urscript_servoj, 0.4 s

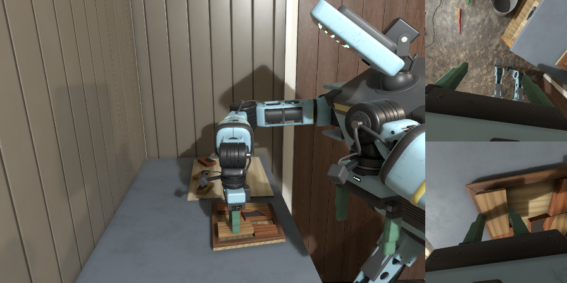R joints 114 30 -97 98 -93 83 80, 509 -123 54, 1 -1 -100, -20 -98 0, 48. L joints 103 49 -55 130 99 -115 81, 374 217 204, 0 0 -100, 0 -100 0, 110. Torso joints 407. Base. Camera 784 650 545, -26 -92 -28, -96 29 -4
servoj([1.9965, 0.5233, -1.6879, 1.7064, -1.6309, 1.4437, 1.3953]) # right
rq_move(143) # right
servoj([1.7941, 0.8505, -0.9559, 2.2679, 1.7315, -1.9991, 1.4060]) # left
rq_move(0) # left
set_torso([0.407])
set_base([0.000, 0.000, 0.0000])

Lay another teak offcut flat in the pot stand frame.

servoj([1.9804, 0.5212, -1.6954, 1.7070, -1.6472, 1.4305, 1.4005]) # right
rq_move(166) # right
servoj([1.7938, 0.8513, -0.9557, 2.2679, 1.7314, -1.9988, 1.4051]) # left
